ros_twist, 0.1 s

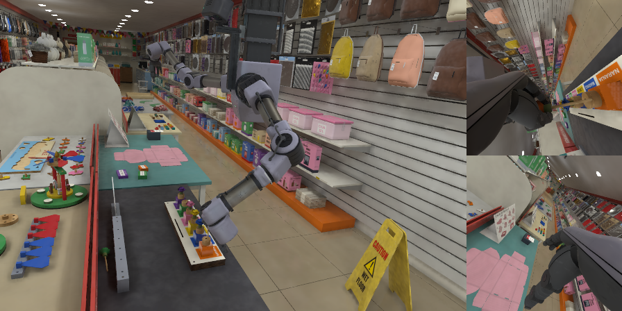R 540 -746 609, -6 -20 -98, 15 -97 19, 96, tips 15 -12 123, 26 105 124, 5 106 125, -16 106 122, -40 102 103. L 203 391 177, 59 -69 -42, 69 70 -18, 0, tips 15 -33 124, 21 -54 126, 5 -44 67, -12 -41 60, -27 -39 55. Base. Camera 277 1439 745, -14 -95 -28, -99 12 8

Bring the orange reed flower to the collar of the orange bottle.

right_twist: {linear: {x: 0.000, y: 0.000, z: 0.000}, angular: {x: 0.00, y: 0.00, z: 0.00}}
right_gripper: {position: 0.096}
right_thumb: {thumb_x: 0.000, thumb_y: 0.000, thumb_z: 0.000}
right_index: {index_x: 0.000, index_y: 0.000, index_z: 0.000}
right_middle: {middle_x: 0.000, middle_y: 0.000, middle_z: 0.000}
right_ring: {ring_x: 0.000, ring_y: 0.000, ring_z: 0.000}
right_little: {little_x: 0.000, little_y: 0.000, little_z: 0.000}
left_twist: {linear: {x: -0.002, y: 0.003, z: -0.071}, angular: {x: 0.00, y: 0.00, z: 0.00}}
left_gripper: {position: 0.000}
left_thumb: {thumb_x: 0.000, thumb_y: 0.000, thumb_z: 0.000}
left_index: {index_x: 0.000, index_y: 0.000, index_z: 0.000}
left_middle: {middle_x: 0.000, middle_y: 0.000, middle_z: 0.000}
left_ring: {ring_x: 0.000, ring_y: 0.000, ring_z: 0.000}
left_little: {little_x: 0.000, little_y: 0.000, little_z: 0.000}
cmd_vel: {linear: {x: 0.000, y: 0.000}, angular: {z: 0.00}}
